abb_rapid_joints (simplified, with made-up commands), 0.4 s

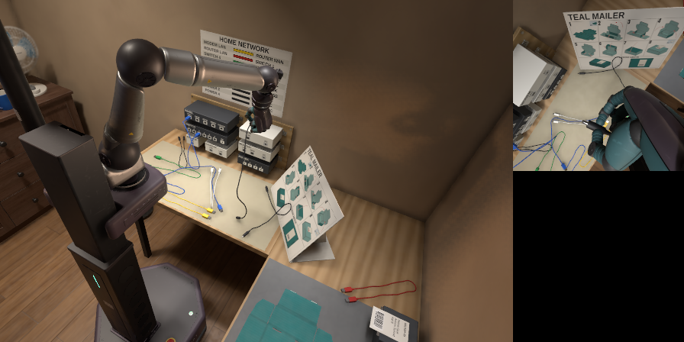R joints 94 28 60 91 -7 68 56, 419 -262 449, 22 73 -65, 15 -68 -72, 0, tips 18 35 106, 19 55 108, 7 45 63, -10 43 56, -22 42 51. Torso joints 783. Base. Camera -411 -650 997, 71 29 -64, 45 -89 9
MoveAbsJ [94.0,27.6,60.1,91.2,-6.8,67.9,56.2], v10, fine, tool0;
g_MoveTo 0.0;
Set_thumb [17.7,35.3,106.2];
Set_index [19.0,55.3,108.1];
Set_middle [6.6,44.7,63.0];
Set_ring [-9.9,43.2,55.5];
Set_little [-22.0,42.1,50.6];
Set_torso [782.8];
Set_base [0.0,0.0,0.0];

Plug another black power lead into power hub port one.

MoveAbsJ [79.8,32.5,49.1,100.5,-22.0,42.4,69.5], v300, fine, tool0;
Set_thumb [19.4,51.2,98.0];
Set_index [22.3,38.6,96.0];
Set_middle [6.6,44.7,63.4];
Set_ring [-9.9,43.4,55.2];
Set_little [-21.7,42.1,50.7];
